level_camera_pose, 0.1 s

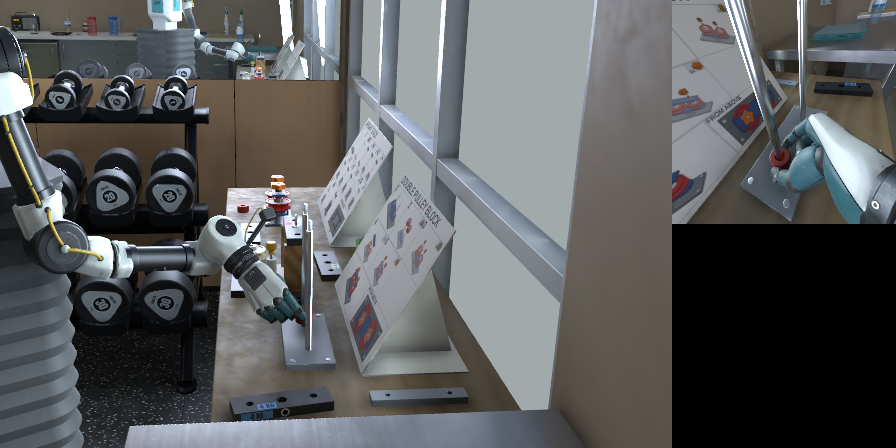R -50 626 1411, 65 74 19, 29 0 -96, 17, tips 14 24 124, 15 66 125, 6 45 63, -10 43 56, -22 42 51. Base. Camera 661, 1 30 95, 100 -2 0
R487656603565574519529500404017t500500500i500500500m500500500r500500500l500500500 B500500500

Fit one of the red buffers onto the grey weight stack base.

R487659603565574520529500404003t499500500i500499500m500499500l501500500
